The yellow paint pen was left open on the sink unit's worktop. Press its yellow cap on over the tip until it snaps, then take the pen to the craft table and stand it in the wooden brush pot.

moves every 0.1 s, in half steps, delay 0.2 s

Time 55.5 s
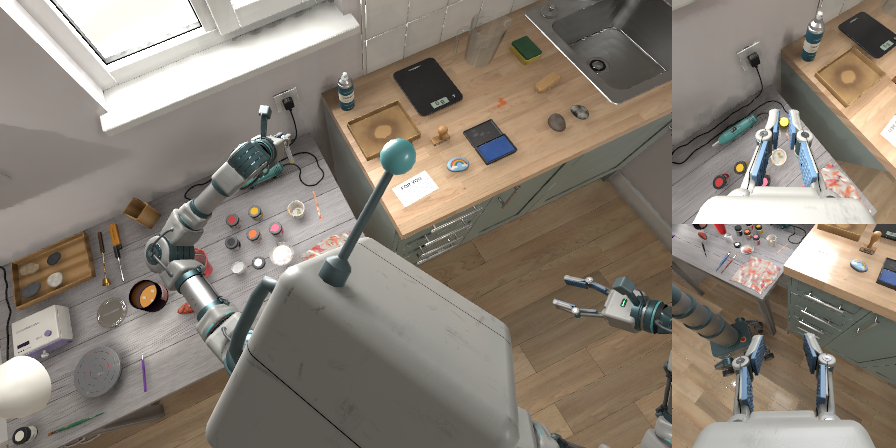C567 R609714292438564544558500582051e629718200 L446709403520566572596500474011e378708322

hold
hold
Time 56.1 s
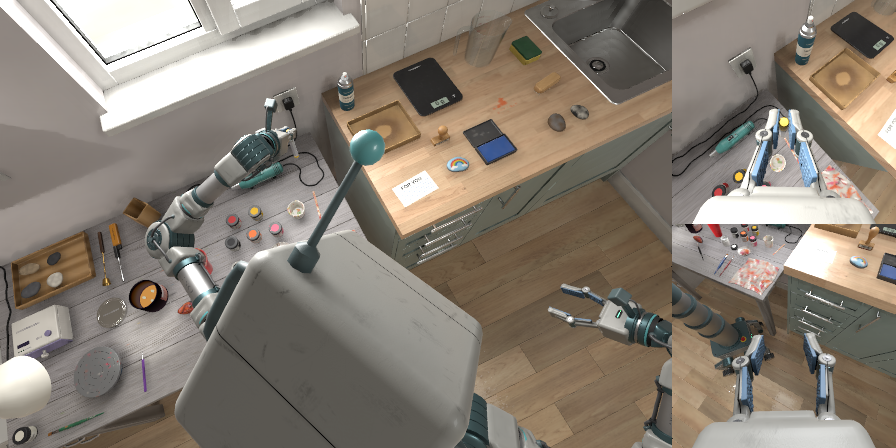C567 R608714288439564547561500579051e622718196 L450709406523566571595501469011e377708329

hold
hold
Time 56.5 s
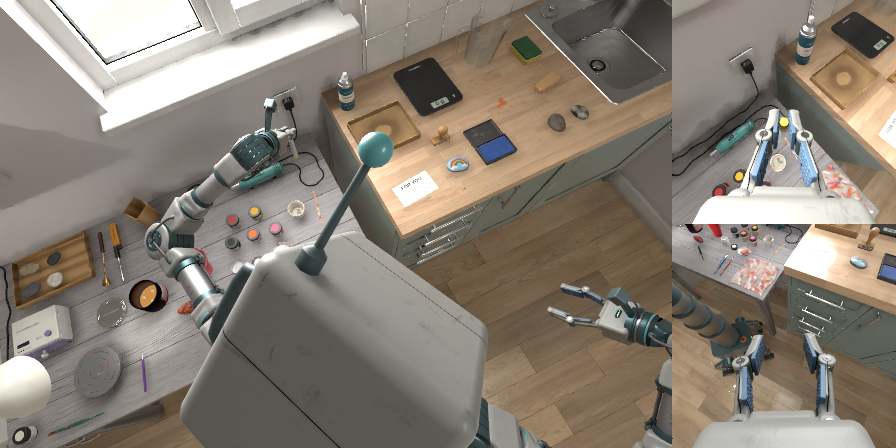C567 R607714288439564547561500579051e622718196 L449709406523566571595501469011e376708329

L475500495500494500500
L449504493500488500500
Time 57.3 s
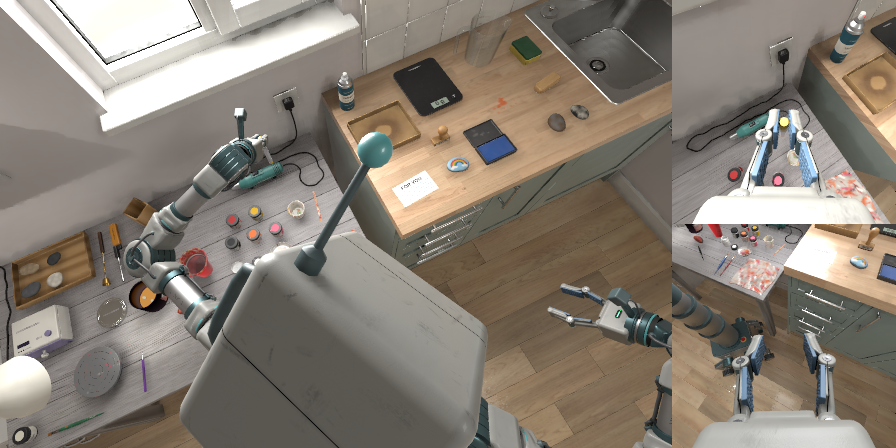C567 R607714288439564547561500579051e622718196 L426713404508566575599500489011e366707318

L395514487498474501500
L393514485498472501500
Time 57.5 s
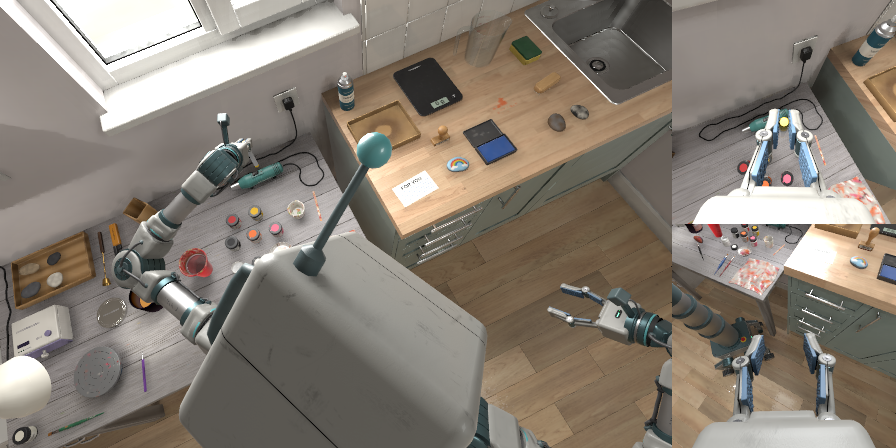C567 R607714288439564547561500579051e622718196 L411715402499566575600500502011e359705308

L393516485500472500500
L395514487500474500500
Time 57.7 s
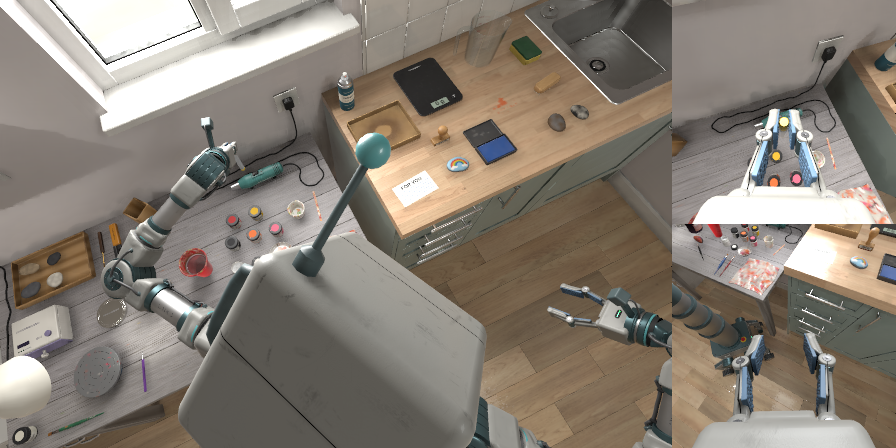C567 R607714288439564547561500579051e622718196 L400717401491567574599500512011e356704302

L395514487500474500500
L396514486500474500500
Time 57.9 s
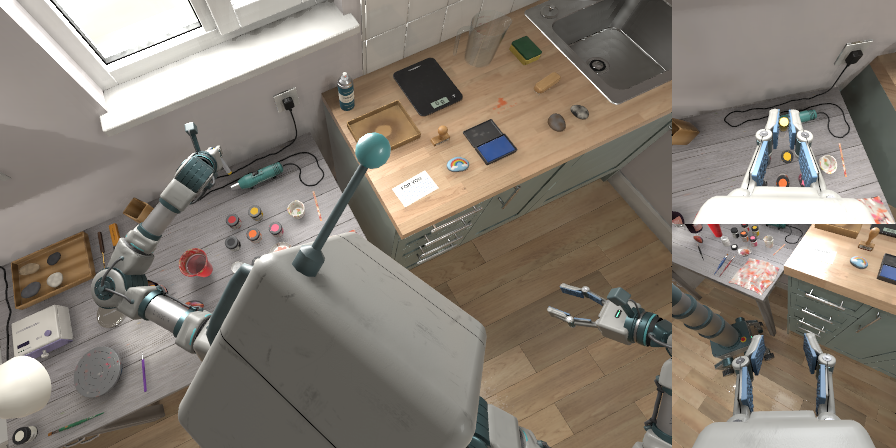C567 R607714288439564547561500579051e622718196 L391719400485567573598500520011e354703299

L395512484500474500500
L395514484500472500500
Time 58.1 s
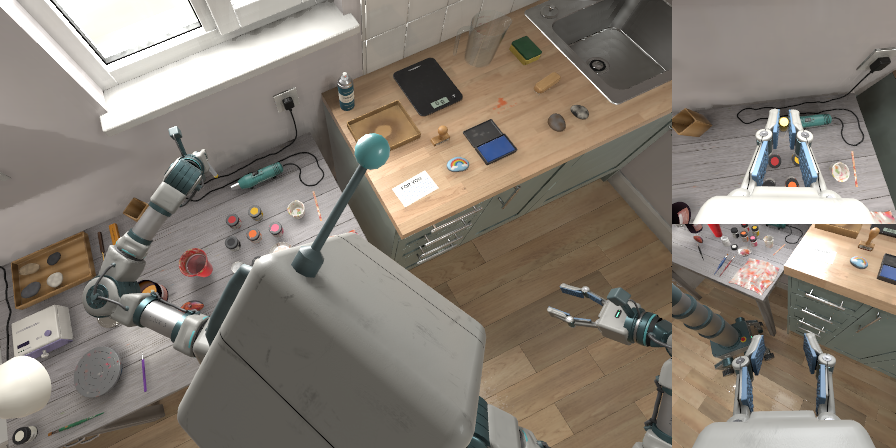C567 R607714288439564547561500579051e622718196 L379720399478567571596500529011e352700294

L395514484501472502500e493498478
L396514486499474503500e496498483
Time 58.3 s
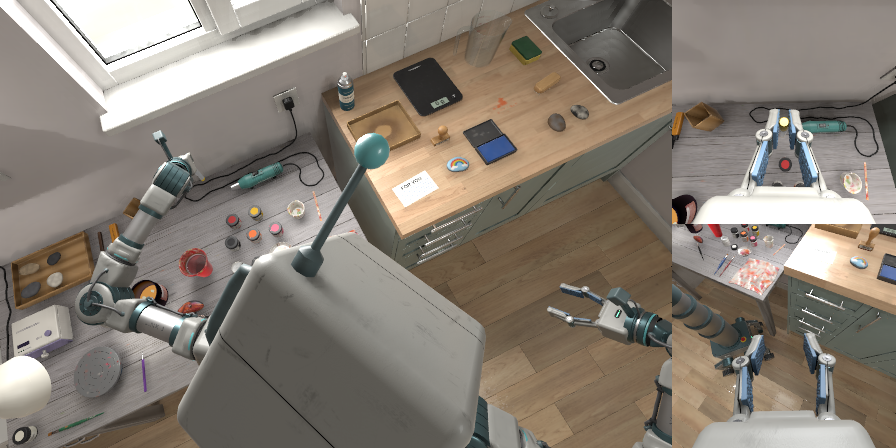C567 R607714288439564547561500579051e622718196 L368722397471567569592499539011e350698289

L396512486500474500500e496494483
L397514483500472500500
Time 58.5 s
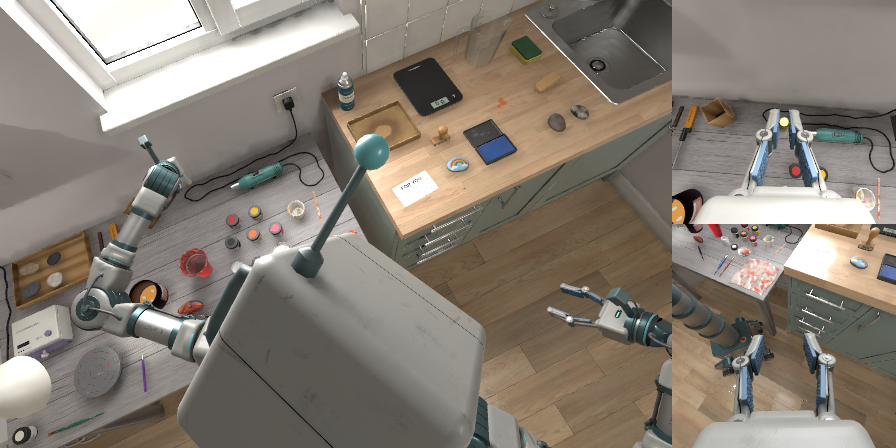C567 R607714288439564547561500579051e622718196 L353724396463567564587500550011e349697285

L398512485500474500500
L398514485500474500500
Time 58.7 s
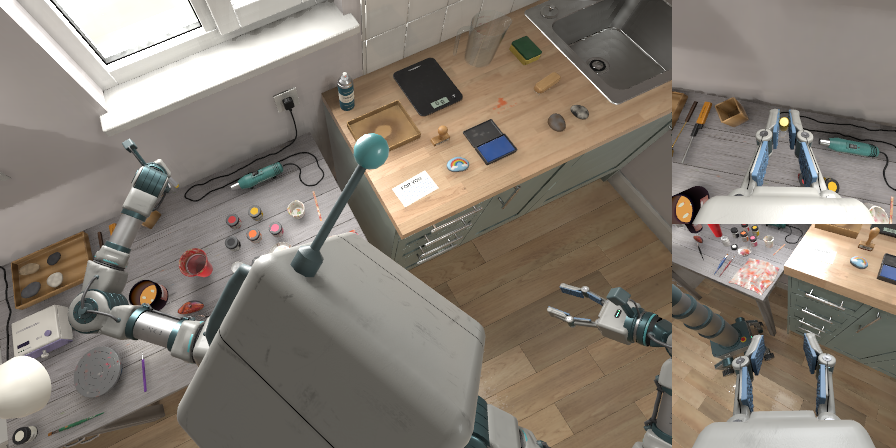C567 R607714289439564547561500579051e622718196 L344726394458567561582500557011e349697284

L398514485500472500500
L398516485501472502500
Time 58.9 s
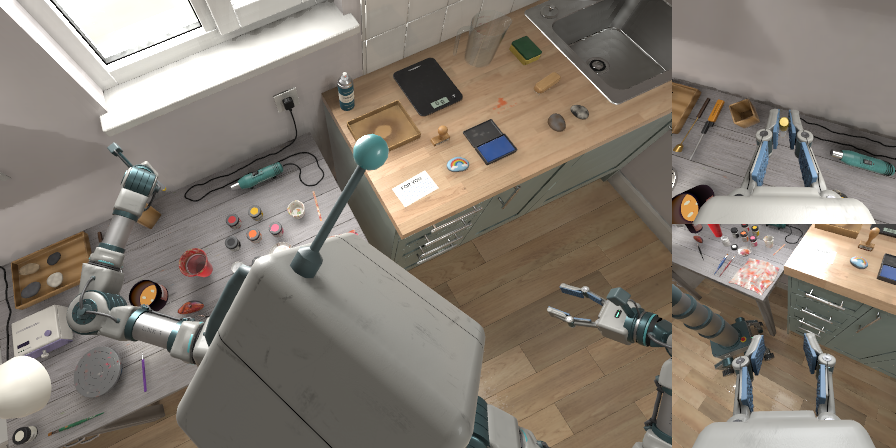C567 R607714288439564547561500579051e622718196 L333728393452567557576500565011e349696283

L399524484501472502500
L407532484500474500500
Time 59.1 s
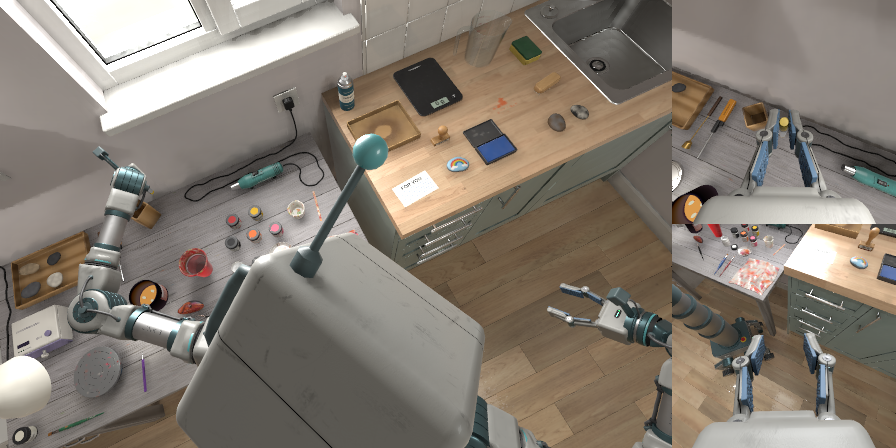C567 R607714288439564547561500579051e622718196 L321730392447567551569500573011e349697284

L424538488498476501500
L446542491499478503500
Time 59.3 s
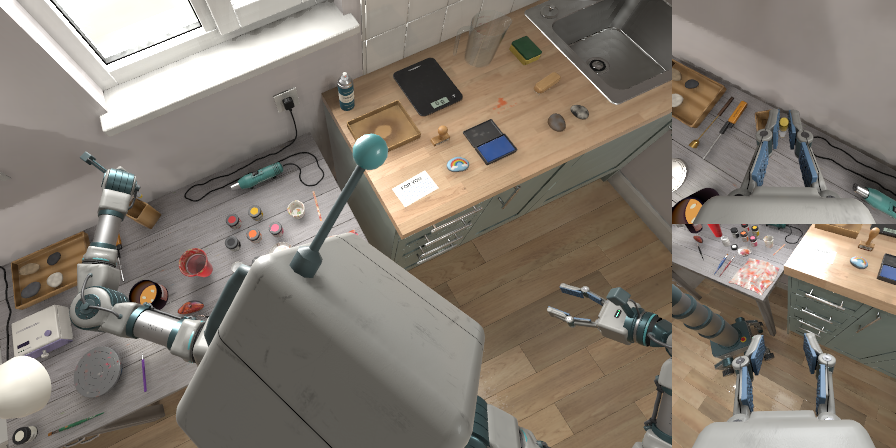C567 R607714288439564547561500579051e622718196 L310733390441567545561500579011e349697285

L467538494501484502500
L479530495501490502500
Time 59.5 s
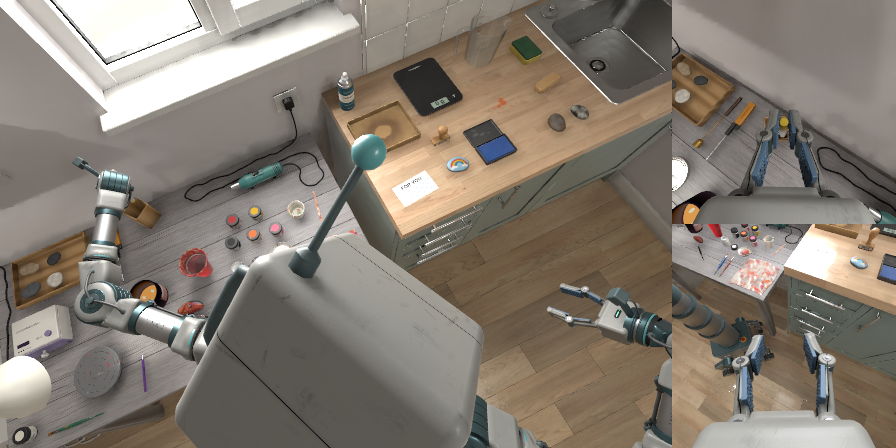C567 R607714289439564547561500579051e622718196 L301739389437567538552500586011e351700289

L492514496500494500500
L501502497
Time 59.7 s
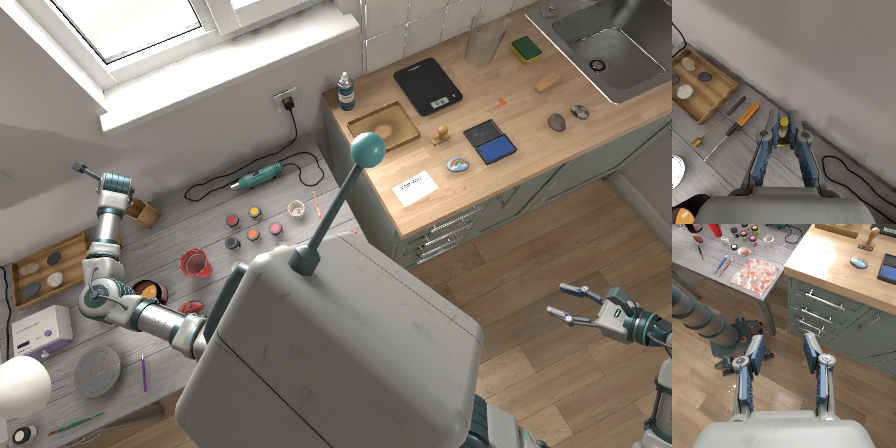C567 R607714289439564547561500579051e622718196 L298743388435567536548500588011e351701291

hold
hold
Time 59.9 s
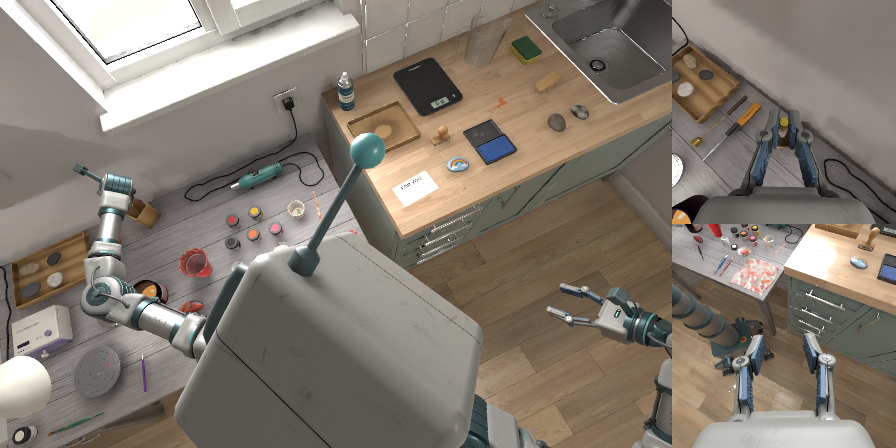C567 R607714289439564547561500579051e622718196 L298744388435567535547500588011e351701291

hold
hold
L503494498
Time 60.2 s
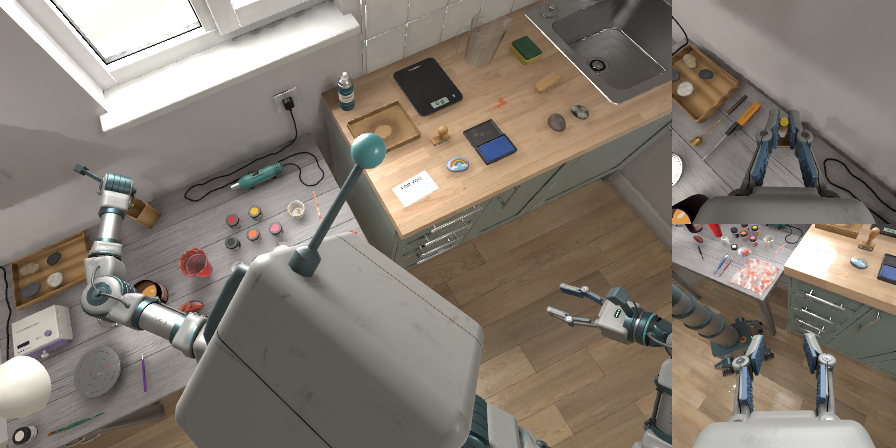C567 R607714289439564547561500579051e622718196 L298744388435567535547500588011e351701291

L505494497
hold
hold
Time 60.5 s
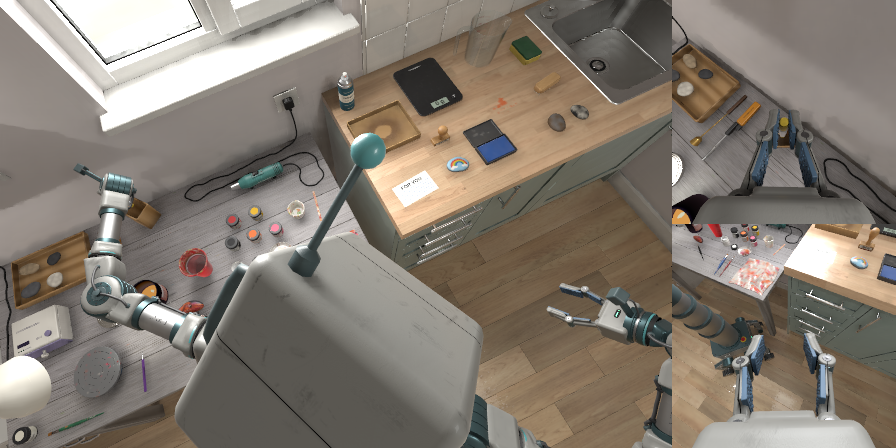C567 R607714289439564547561500579051e622718196 L298744388435567535547500588011e351701291

hold
L497510499
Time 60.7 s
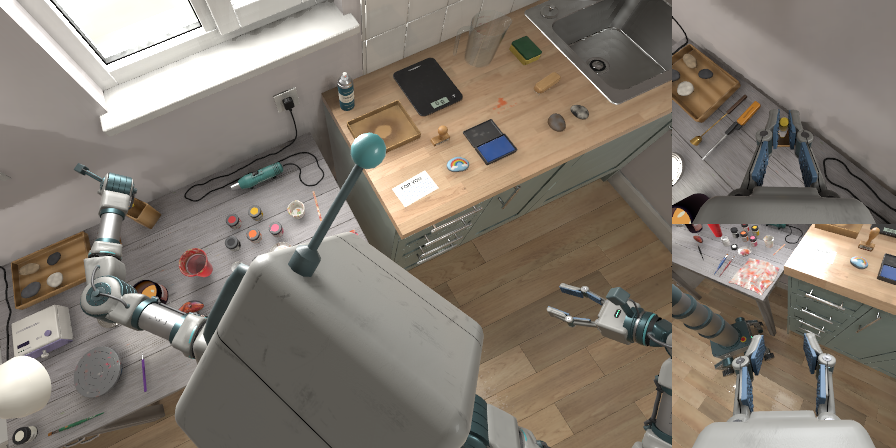C567 R607714289439564547561500579051e622718196 L298744388435567535547500588011e351701291

L496526501
L497542502
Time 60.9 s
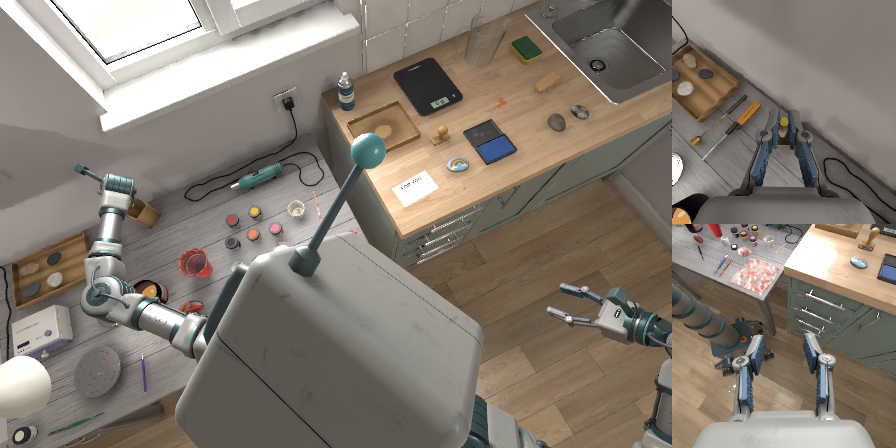C567 R607714289439564547561500579051e622718196 L298744388435567535547500588011e351701291

L498552501
L499558498
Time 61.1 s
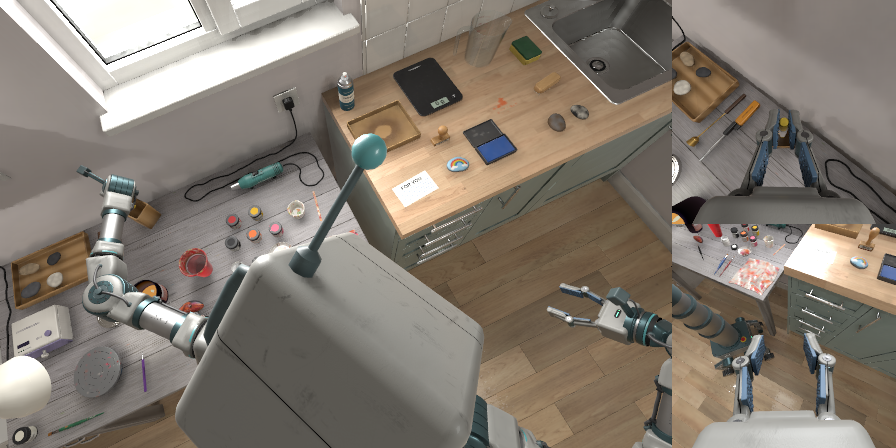C567 R607714289439564547561500579051e622718196 L297748389435567535547500588011e351702292

L501560497
L502554496
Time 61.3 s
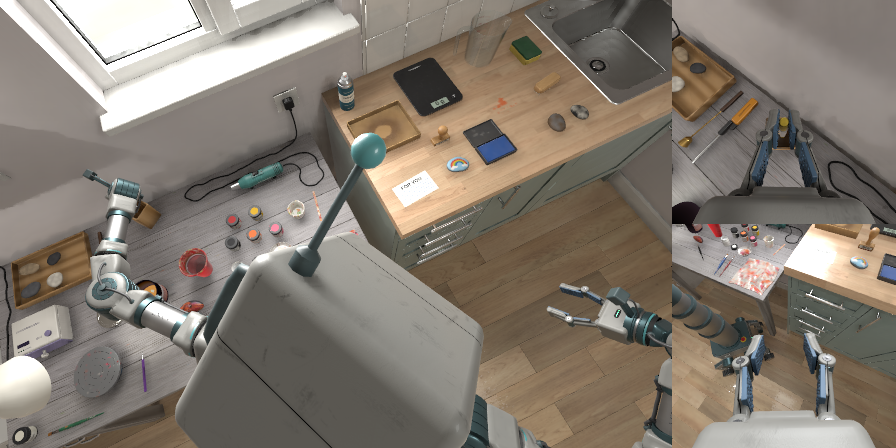C567 R607714289439564547561500579051e622718196 L297755389435567535547500588011e352703294

L502544496
L501532497
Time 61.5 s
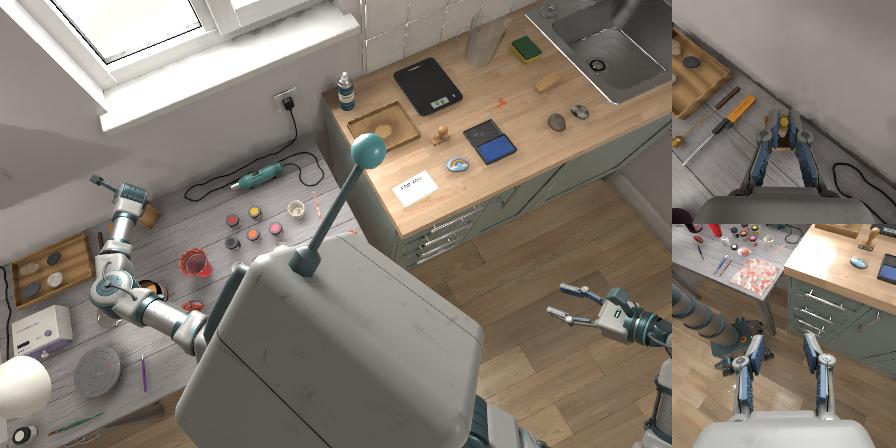C567 R607714289439564547561500579051e622718196 L297762389435567535547500588011e352705295

L502522499
L503508498
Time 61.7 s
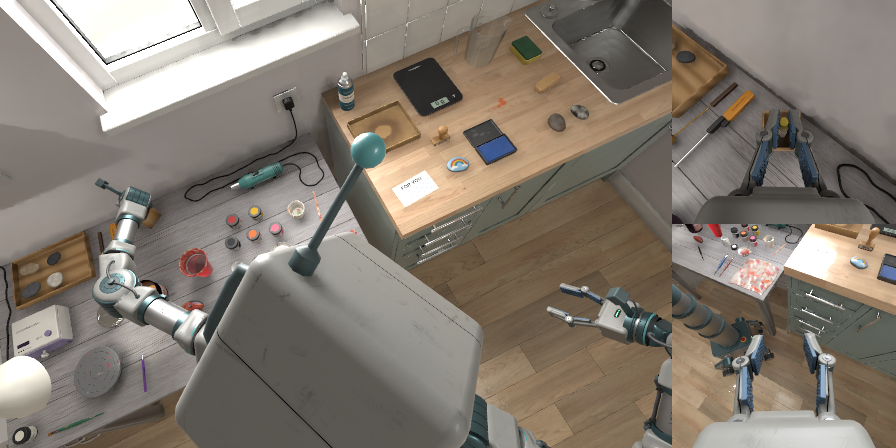C567 R607714289439564547561500579051e622718196 L297768389435567535547500588011e353707297

hold
L501496497
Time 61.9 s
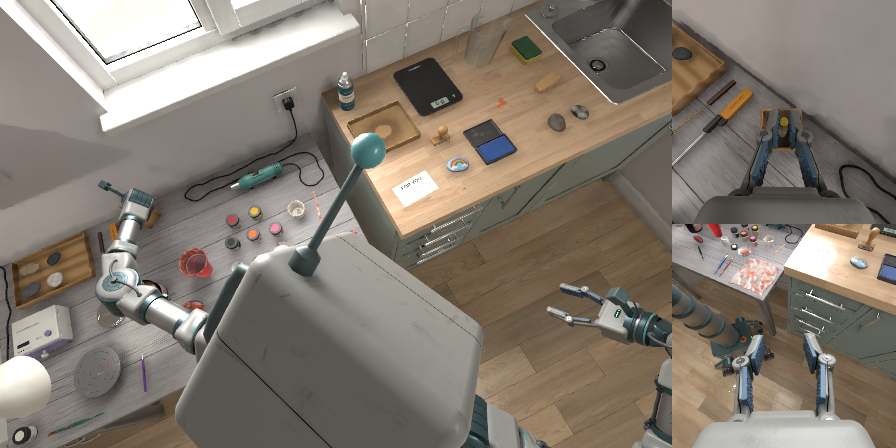C567 R607714289439564547561500579051e622718196 L297770389435567535547500588011e353707297

L501496497
hold
hold
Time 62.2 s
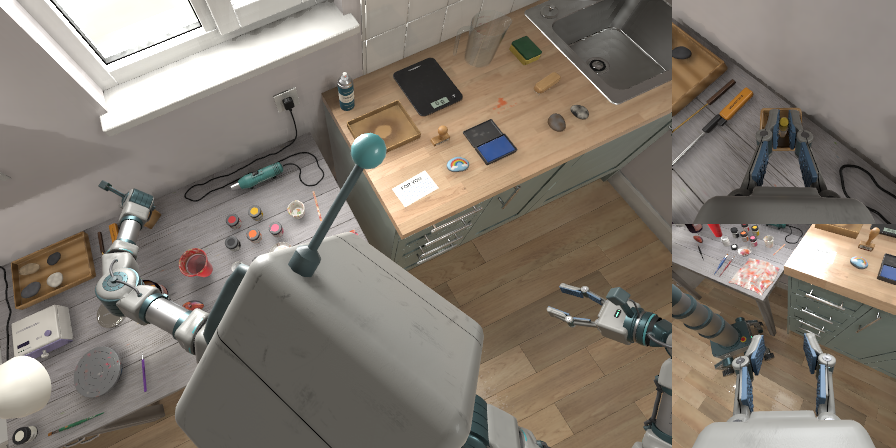C567 R607714289439564547561500579051e622718196 L297770389435567535547500588011e353707297

L501500497
L501504497
L502506499
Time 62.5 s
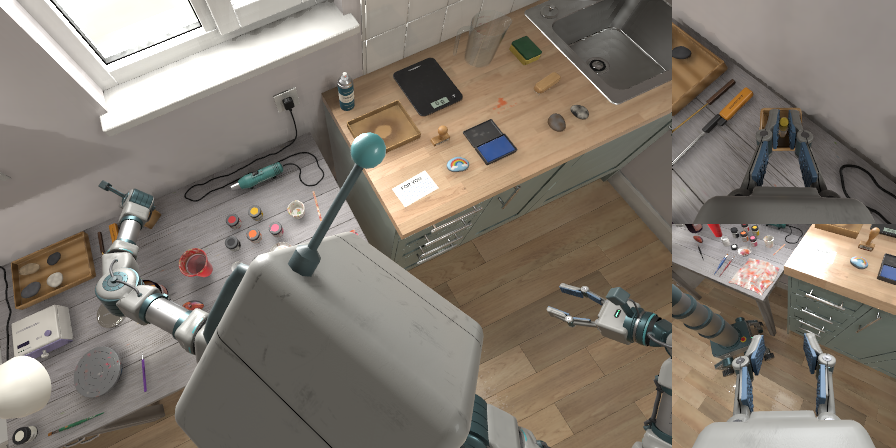C567 R607714289439564547561500579051e622718196 L297770389435567535547500588011e353707297

L501506497
L501506497
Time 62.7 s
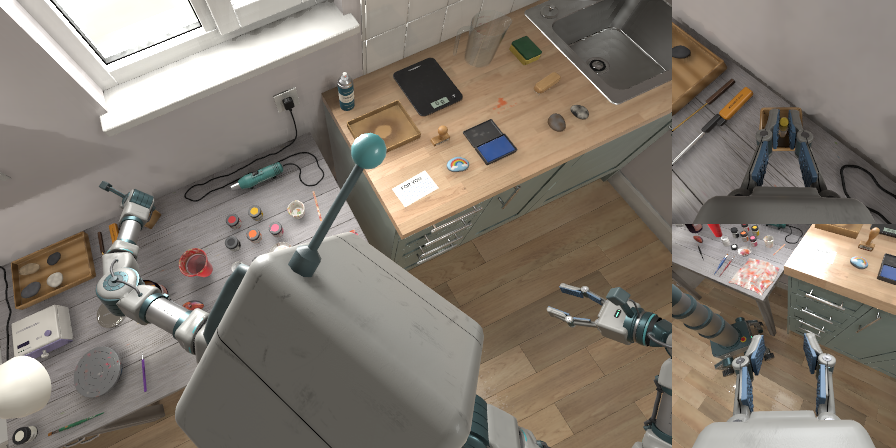C567 R607714289439564547561500579051e622718196 L297771389435567535547500588011e353708297

L503506498
L503506498
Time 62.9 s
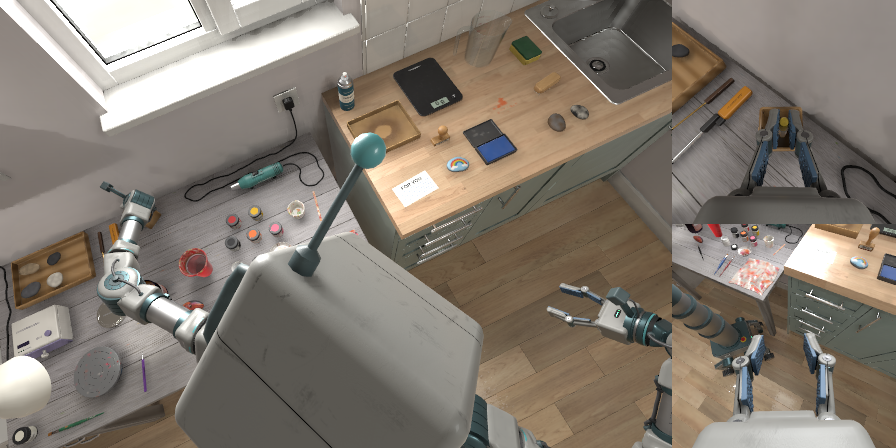C567 R607714289439564547561500579051e622718196 L297772389435567535547500588011e354708298

L501506497
L501496497
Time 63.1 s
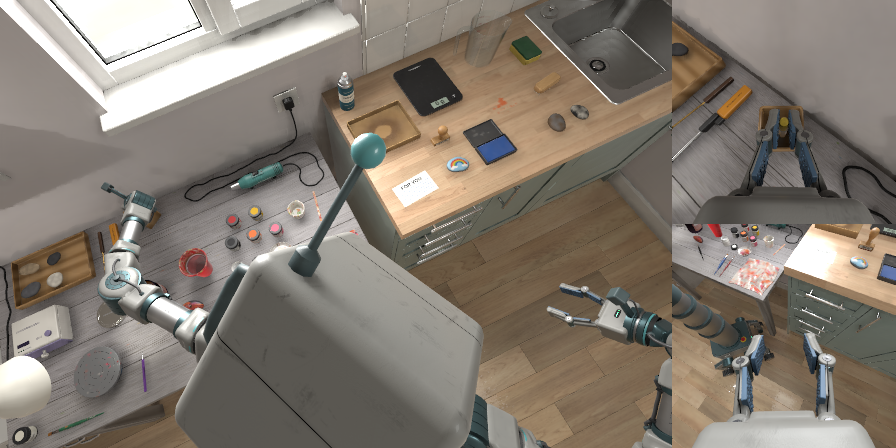C567 R607714289439564547561500579051e622718196 L297773389435567535547500588011e354708298

hold
L498496501
